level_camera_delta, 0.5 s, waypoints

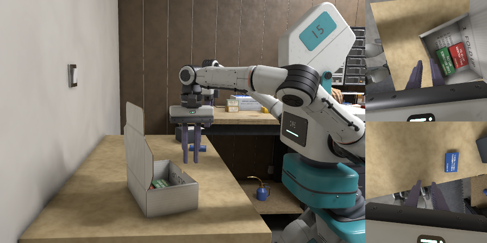R 121 243 1291, 0 100 0, 29 0 96, 30. L 30 275 860, 1 100 0, -99 1 -13, 22. Base. Camera 404, 0 18 98, 100 -2 0

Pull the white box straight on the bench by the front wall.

R500500500500500500500 L477558525500470501500 B500500500
